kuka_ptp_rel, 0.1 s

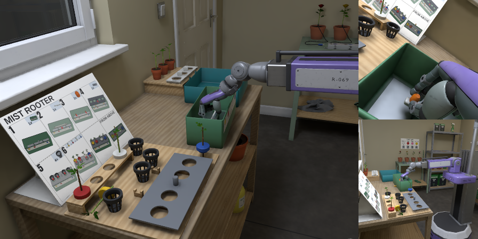R joints 9 85 46 21 -50 -20, 680 -26 69, 1 15 -99, 100 9 3, 6, tips 14 35 121, 24 56 122, 6 56 122, -8 29 64, -17 31 57. Torso joints 610. Camera 338 1007 616, 37 -82 -44, -92 -39 -5

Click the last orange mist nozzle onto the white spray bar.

PTP_REL {A1 -0.01, A2 -0.19, A3 0.7, A4 -0.19, A5 -0.16, A6 0.15}
GRIP(0.0)
